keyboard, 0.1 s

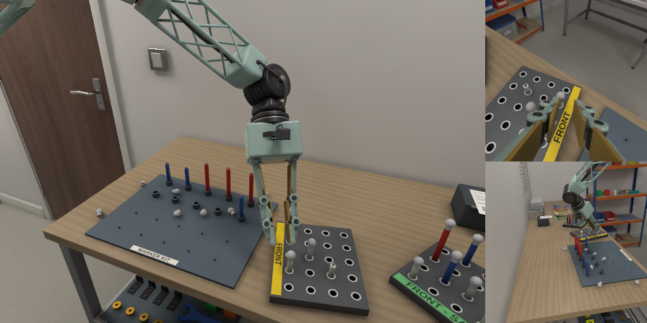R 86 452 497, 8 77 -64, -99 2 -11, 28. Base. Camera 547, 0 48 87, 100 -1 0

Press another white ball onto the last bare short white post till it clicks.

> a18 r2 w8 i6 e1
